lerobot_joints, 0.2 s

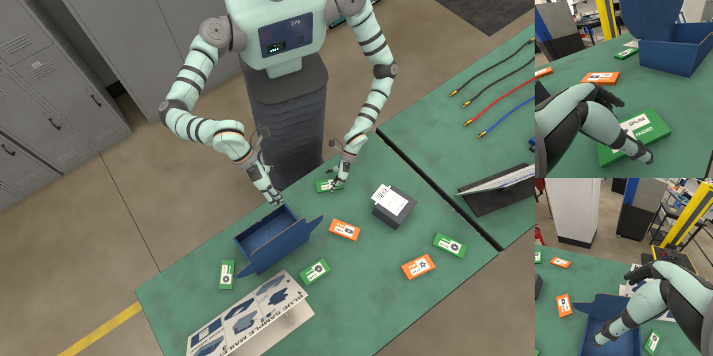R joints 67 55 -37 86 103 -93 81, 571 -201 454, -8 43 -90, 99 -8 -13, 81, tips 13 -10 103, 18 89 104, 3 90 105. L joints 28 29 -58 79 42 -28 64, 443 37 39, -9 -57 -82, -99 15 0, 53, tips 13 6 105, 13 -82 106, 5 -37 63. Torso joints 453. Base. Camera 975 -253 1320, -44 4 -90, 29 95 -11
{"right_j1.pos": 67.0, "right_j2.pos": 55.4, "right_j3.pos": -36.6, "right_j4.pos": 86.1, "right_j5.pos": 102.6, "right_j6.pos": -93.0, "right_j7.pos": 80.7, "right_grip.pos": 100, "right_thumb_x.pos": 12.7, "right_thumb_y.pos": -10.4, "right_thumb_z.pos": 103.3, "right_index_x.pos": 17.8, "right_index_y.pos": 89.1, "right_index_z.pos": 104.2, "right_middle_x.pos": 3.4, "right_middle_y.pos": 89.7, "right_middle_z.pos": 105.2, "left_j1.pos": 28.1, "left_j2.pos": 29.0, "left_j3.pos": -58.0, "left_j4.pos": 79.4, "left_j5.pos": 42.4, "left_j6.pos": -27.7, "left_j7.pos": 63.6, "left_grip.pos": 65, "left_thumb_x.pos": 13.0, "left_thumb_y.pos": 6.1, "left_thumb_z.pos": 104.6, "left_index_x.pos": 13.2, "left_index_y.pos": -81.5, "left_index_z.pos": 106.1, "left_middle_x.pos": 5.2, "left_middle_y.pos": -36.8, "left_middle_z.pos": 62.7, "t1.pos": 452.6, "forward.pos": 0.0, "left.pos": 0.0, "turn_left.pos": 0.0}

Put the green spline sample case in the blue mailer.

{"right_j1.pos": 67.0, "right_j2.pos": 55.4, "right_j3.pos": -36.6, "right_j4.pos": 86.1, "right_j5.pos": 102.6, "right_j6.pos": -93.0, "right_j7.pos": 80.7, "right_grip.pos": 100, "right_thumb_x.pos": 12.6, "right_thumb_y.pos": -10.3, "right_thumb_z.pos": 103.3, "right_index_x.pos": 17.8, "right_index_y.pos": 89.0, "right_index_z.pos": 104.3, "right_middle_x.pos": 3.4, "right_middle_y.pos": 89.6, "right_middle_z.pos": 105.3, "left_j1.pos": 28.4, "left_j2.pos": 27.3, "left_j3.pos": -59.7, "left_j4.pos": 74.0, "left_j5.pos": 42.3, "left_j6.pos": -23.0, "left_j7.pos": 60.7, "left_grip.pos": 66, "left_thumb_x.pos": 13.0, "left_thumb_y.pos": 6.4, "left_thumb_z.pos": 104.8, "left_index_x.pos": 13.2, "left_index_y.pos": -84.6, "left_index_z.pos": 104.9, "left_middle_x.pos": 5.0, "left_middle_y.pos": -36.8, "left_middle_z.pos": 62.2, "t1.pos": 452.6, "forward.pos": 0.0, "left.pos": 0.0, "turn_left.pos": 0.0}
